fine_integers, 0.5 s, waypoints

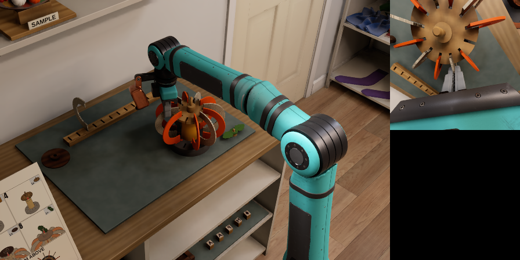R 692 40 154, 0 -2 -100, -93 38 -1, 3. Base. Camera -365 741 1176, 60 -46 -65, -59 -81 3
69160,3991,15378,17472,-26002,328,319,0,0,0

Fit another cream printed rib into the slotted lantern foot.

69168,4042,15257,17462,-25996,303,1819,-8,0,0
